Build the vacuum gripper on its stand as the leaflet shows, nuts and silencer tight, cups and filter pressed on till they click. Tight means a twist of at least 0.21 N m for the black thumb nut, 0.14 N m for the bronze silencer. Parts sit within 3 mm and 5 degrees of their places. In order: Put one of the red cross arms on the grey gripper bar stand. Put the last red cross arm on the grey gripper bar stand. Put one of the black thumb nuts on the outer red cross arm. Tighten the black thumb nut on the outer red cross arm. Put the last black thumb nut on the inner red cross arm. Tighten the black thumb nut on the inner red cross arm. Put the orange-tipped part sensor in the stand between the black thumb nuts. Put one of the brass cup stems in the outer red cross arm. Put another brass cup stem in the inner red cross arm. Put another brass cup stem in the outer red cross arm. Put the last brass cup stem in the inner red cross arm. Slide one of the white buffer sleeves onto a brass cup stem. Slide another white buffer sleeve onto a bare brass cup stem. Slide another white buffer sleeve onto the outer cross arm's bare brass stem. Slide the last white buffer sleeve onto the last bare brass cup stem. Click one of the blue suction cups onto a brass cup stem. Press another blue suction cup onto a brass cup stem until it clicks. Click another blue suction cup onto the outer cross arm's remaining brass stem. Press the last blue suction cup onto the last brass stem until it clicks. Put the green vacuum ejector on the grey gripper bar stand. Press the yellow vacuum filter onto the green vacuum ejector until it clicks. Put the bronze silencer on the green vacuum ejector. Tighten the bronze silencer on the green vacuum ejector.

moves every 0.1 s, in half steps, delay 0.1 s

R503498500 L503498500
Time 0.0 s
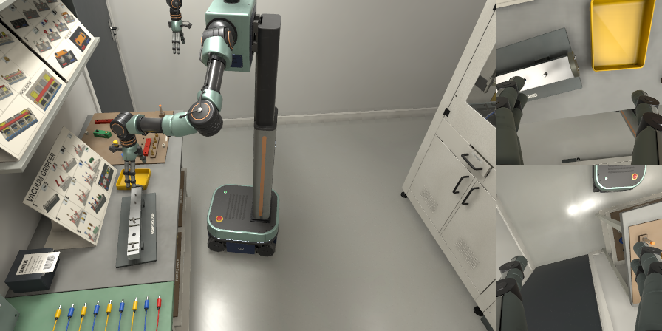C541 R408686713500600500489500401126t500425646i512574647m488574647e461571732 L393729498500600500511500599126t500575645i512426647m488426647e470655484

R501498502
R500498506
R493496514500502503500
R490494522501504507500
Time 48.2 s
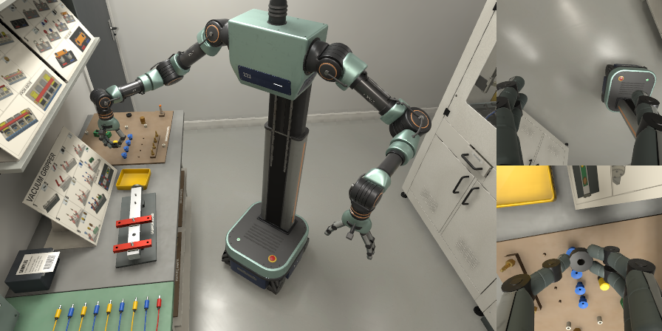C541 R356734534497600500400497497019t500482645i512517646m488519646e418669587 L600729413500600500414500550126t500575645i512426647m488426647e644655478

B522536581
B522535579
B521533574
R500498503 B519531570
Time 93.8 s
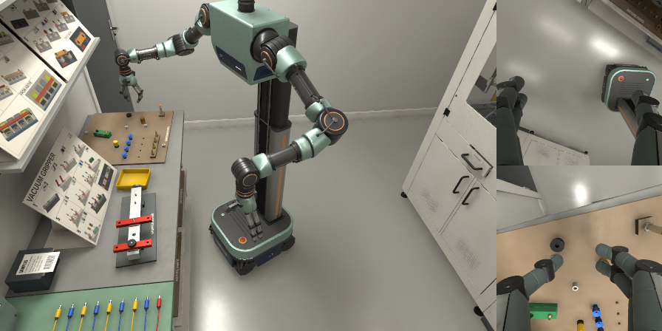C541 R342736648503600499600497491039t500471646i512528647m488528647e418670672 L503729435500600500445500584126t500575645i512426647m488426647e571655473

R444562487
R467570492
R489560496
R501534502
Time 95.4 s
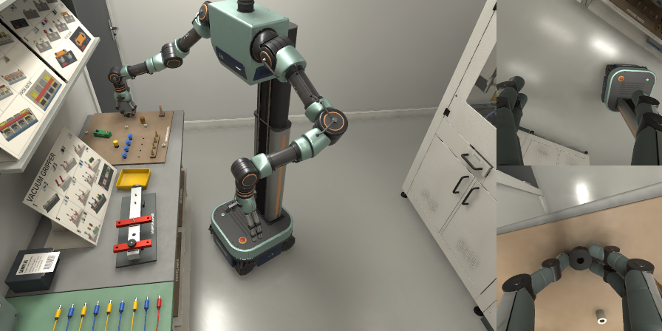C541 R336756647503600500600497491022t500480645i512519647m488519646e410673652 L503729435500600500445500584126t500575645i512426647m488426647e571655473

Rt500524489i500481492m500482493
Rt500522490i500482493
Ri500482493
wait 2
R501484502498476501500
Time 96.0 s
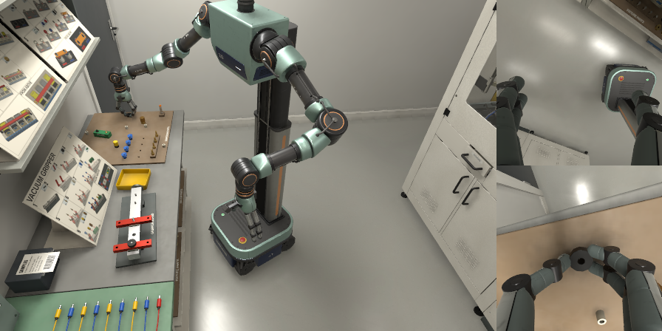C541 R336756647503600500600497491018t500482644i512518646m488518646e410673652 L503729435500600500445500584126t500575645i512426647m488426647e571655473

R501470502500448500500
R501464502500428500500
R503464500500416500500
R503464500500410500500
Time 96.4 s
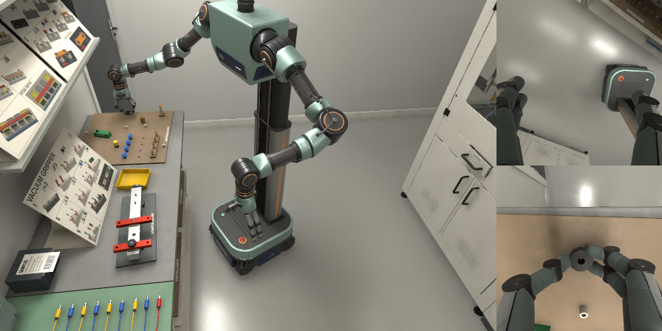C541 R336751647503600501595497532018t500482644i512518646m488518646e412673656 L503729435500600500445500584126t500575645i512426647m488426647e571655473

R504466502500410500500
R501464502498408501500
R501466502500410500500
R504466502500410500500
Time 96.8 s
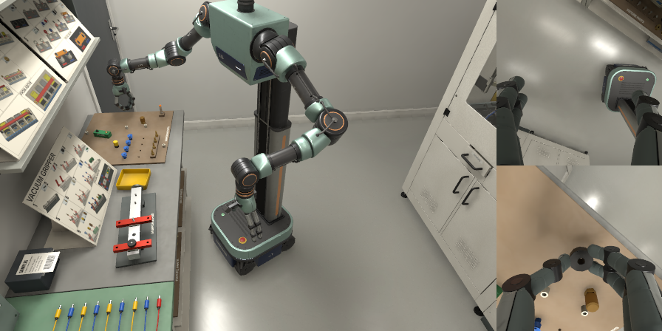C541 R336744647501600502555498583018t500482644i512518646m488518646e413673660 L503729435500600500445500584126t500575645i512426647m488426647e571655473

R507466502500408500500
R514470501500410500500
R518470500500408500500
R526476499500408500500
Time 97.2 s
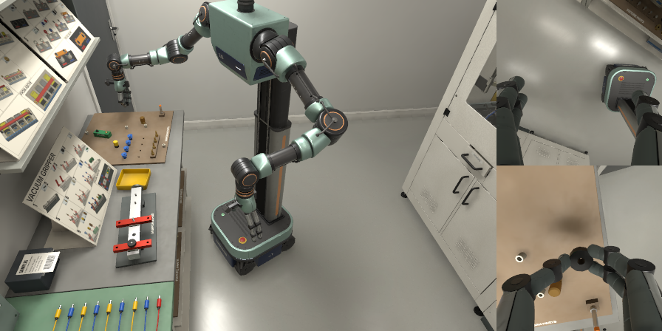C541 R338737647499600503491497600018t500482644i512518646m488518646e416672666 L503729435500600500445500584126t500575645i512426647m488426647e571655473

R531484500500408500500
R534492500499410498500
R534494500499410498500
R534496500500410500500
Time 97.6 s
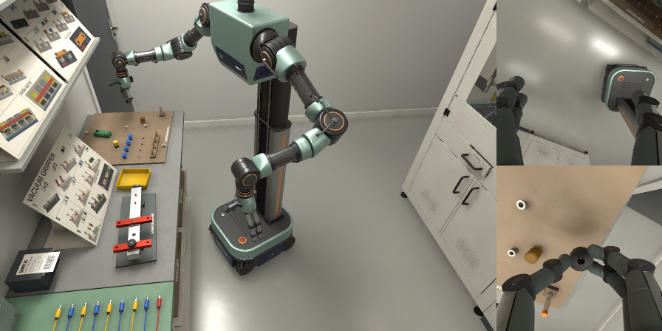C541 R345734646497600502425497566018t500482644i512518646m488518646e421671674 L503729435500600500445500584126t500575645i512426647m488426647e571655473

R531498500500418500500
R518498500500450500500
R508498501
hold
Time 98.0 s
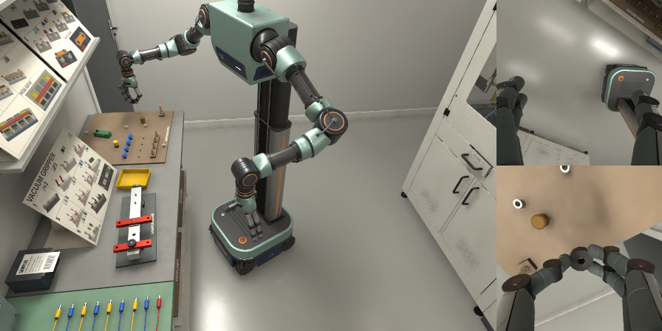C541 R349734646496600501405496532018t500483644i512517646m488518646e423669678 L503729435500600500445500584126t500575645i512426647m488426647e571655473

R501500502499500498500
hold
R501498502
hold
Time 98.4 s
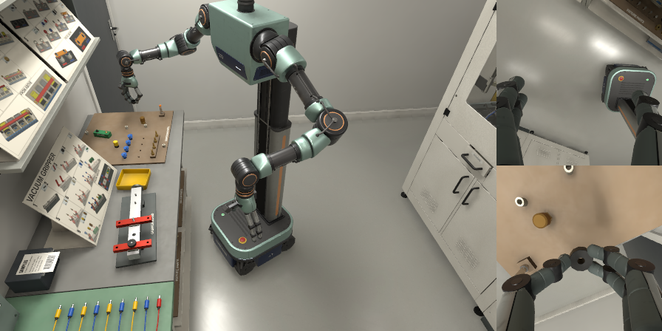C541 R349734646497600500405497532018t500483644i512517646m488518646e423669678 L503729435500600500445500584126t500575645i512426647m488426647e571655473

B501503506
B502509516
B504517528
R505494493501500502500 B506523538
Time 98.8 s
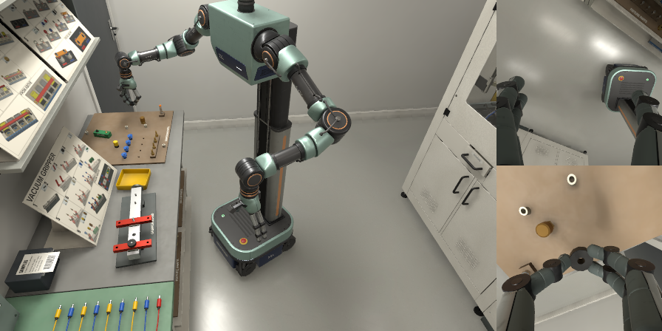C541 R347735633497600500404497526018t500483644i512517646m488518646e421669671 L513728431500600500441501580126t500575645i512426647m488426647e577655472

B507530549
B508535558
B508539566
B509541571
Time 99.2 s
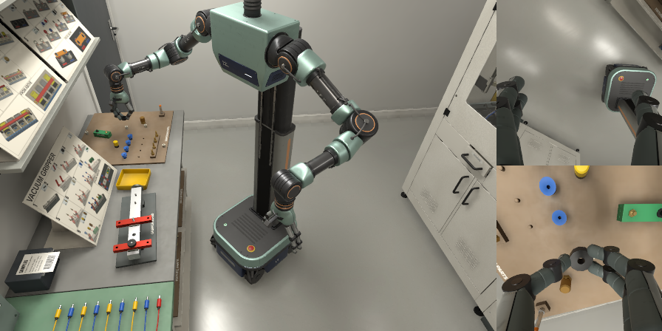C541 R349734587497600500400497509018t500483644i512517646m488518646e415669641 L548729418500600500427500568126t500575645i512426647m488426647e602655471

B509545577
B509546578
B509548582
B509547579
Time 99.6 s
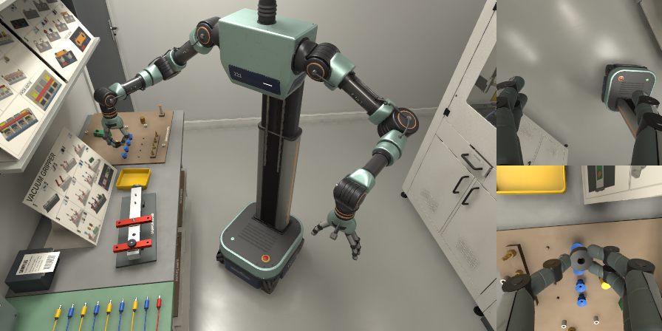C541 R360734537497600499401497488018t500483644i512517646m488518646e414669598 L590729413500600500414500552126t500575645i512426647m488426647e636655476

B509545575
B509544574
B508539567
B507535560
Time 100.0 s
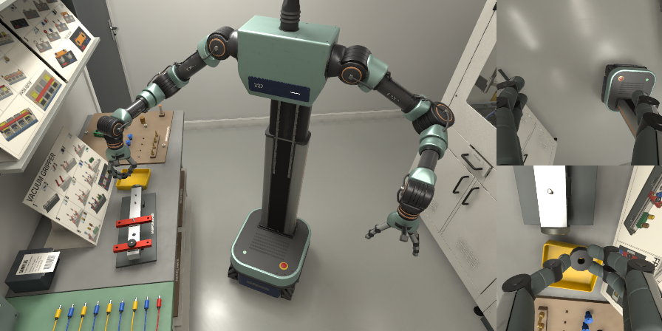C541 R384734489497600499406497467018t500483644i512517646m488517646e422669560 L635729416500600500405500532126t500575645i512426647m488426647e666654488

B507529551
B506524541
B504517529
B503511519
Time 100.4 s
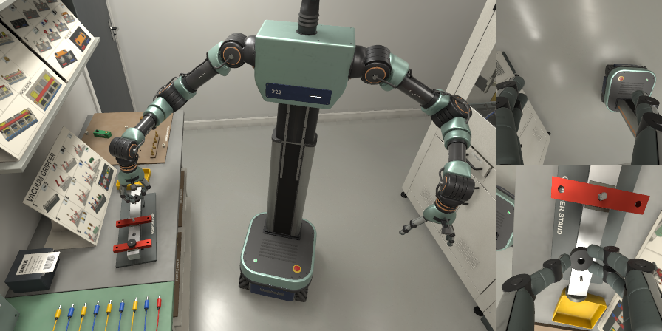C541 R403734462497600498411497455018t500483644i512517646m488517646e431669539 L662730423500600500402499520126t500575645i512426647m488426647e681654498

hold
hold
R494502500 B500500500
R488500476502500499500
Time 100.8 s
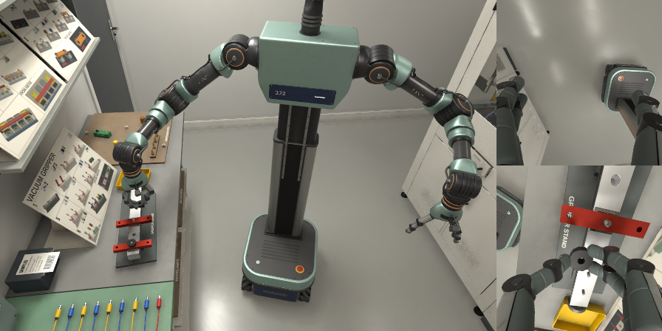C541 R403735460497600498411497454018t500483644i512517646m488517646e432669536 L662729424500600500402500519126t500575645i512426647m488426647e683655499

R482500452504500499500
R482504439506500500500
R484510445504500502500
R490508469
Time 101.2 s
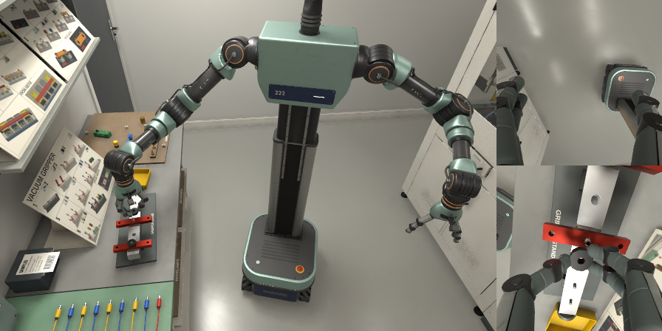C541 R400736449498600501411499454018t500483644i512517646m488518646e438673519 L663729424500600500402500519126t500575645i512426647m488426647e683655499

hold
R497496505500500500500
R500496506500500500500
hold
